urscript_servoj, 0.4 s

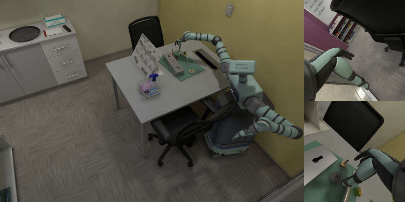R joints 53 117 -48 70 111 -68 75, 485 -731 153, 10 5 -99, 35 -94 -1, 49, tips 13 -2 104, 13 80 105, 6 37 63. L joints -49 65 94 133 127 -88 39, 326 455 175, 0 0 -100, -100 0 0, 81, tips 13 10 103, 18 -89 104, 3 -89 105. Torso joints 83. Base. Camera 1088 1104 1440, -12 -65 -75, -99 16 2
servoj([0.9336, 2.0397, -0.8365, 1.2176, 1.9306, -1.1784, 1.3160]) # right
rq_move(101) # right
set_thumb([0.013, -0.002, 0.104]) # right
set_index([0.013, 0.080, 0.105]) # right
set_middle([0.006, 0.037, 0.063]) # right
servoj([-0.8631, 1.1337, 1.6382, 2.3276, 2.2169, -1.5272, 0.6794]) # left
rq_move(0) # left
set_thumb([0.013, 0.010, 0.103]) # left
set_index([0.018, -0.089, 0.104]) # left
set_middle([0.003, -0.089, 0.105]) # left
set_torso([0.083])
set_base([0.000, 0.000, 0.0000])

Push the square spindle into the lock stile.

servoj([0.9377, 1.8714, -0.8359, 0.9300, 1.9239, -1.0674, 1.2137]) # right
rq_move(193) # right
set_thumb([0.013, 0.019, 0.105]) # right
set_index([0.013, 0.059, 0.105]) # right
set_middle([0.005, 0.037, 0.063]) # right
servoj([-0.8632, 1.1328, 1.6377, 2.3284, 2.2162, -1.5274, 0.6792]) # left
set_base([0.000, 0.000, 0.0001])
